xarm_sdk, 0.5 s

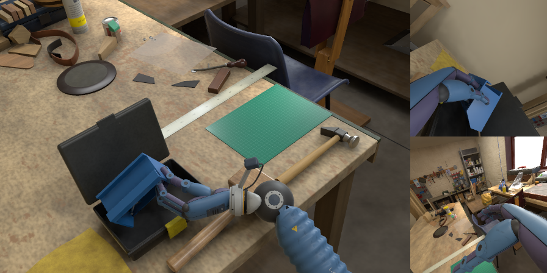R 615 -50 481, 62 59 -52, 71 -71 3, 116, tips 15 -27 139, 23 111 142, 6 111 142, -11 112 137. L 704 460 145, 98 15 16, 13 -98 13, 0, tips 16 -37 144, 19 -53 142, 5 -48 141, -11 -43 136. Camera 143 737 799, 61 -42 -67, -64 -77 -9
right.set_servo_cartesian([614.5, -49.6, 480.8, 176.3, -58.7, 48.3])
right.set_gripper_position(850)
right.move_thumb(15.0, -27.1, 138.7)
right.move_index(23.0, 110.8, 142.2)
right.move_middle(6.0, 111.0, 142.1)
right.move_ring(-10.5, 111.6, 137.4)
left.set_servo_cartesian([704.4, 460.2, 144.7, 38.7, -78.4, 149.6])
left.set_gripper_position(0)
left.move_thumb(15.9, -37.0, 144.4)
left.move_index(18.6, -53.0, 141.9)
left.move_middle(5.5, -48.0, 140.6)
left.move_ring(-10.6, -43.4, 135.6)

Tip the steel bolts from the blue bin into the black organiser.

right.set_servo_cartesian([614.5, -49.8, 480.7, 176.5, -58.8, 48.1])
right.move_index(23.1, 110.7, 142.2)
right.move_middle(6.1, 110.9, 142.1)
right.move_ring(-10.6, 111.5, 137.5)
left.set_servo_cartesian([692.7, 461.6, 166.0, 33.4, -67.9, 158.0])
left.move_thumb(12.8, -71.1, 136.6)
left.move_index(18.6, -28.2, 128.9)
left.move_middle(5.4, -39.3, 136.1)
left.move_ring(-10.5, -41.5, 135.3)
